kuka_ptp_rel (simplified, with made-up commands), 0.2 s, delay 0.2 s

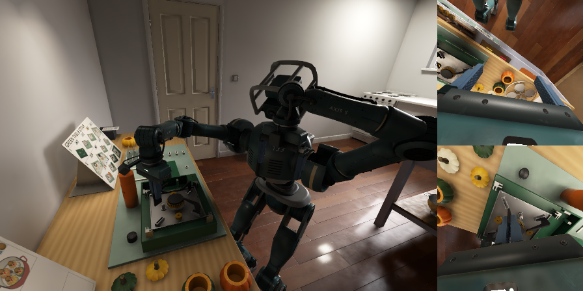R joints 107 15 -90 56 -79 103 27, 569 -106 191, 0 1 -100, 26 -96 -1, 4. L joints 155 41 -110 106 142 -102 62, 309 171 327, 0 0 -100, 0 100 0, 110. Torso joints 313. Base. Camera 777 419 618, -62 -67 -42, -74 67 2

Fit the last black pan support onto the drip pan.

R: PTP_REL {A1 -1.49, A2 -0.06, A3 -0.41, A4 0.63, A5 -0.67, A6 -1.39, A7 -1.41}
R: GRIP(0.5)
L: PTP_REL {A1 0.02, A2 0.06, A3 0.00, A4 0.04, A5 -0.01, A6 -0.01, A7 0.00}
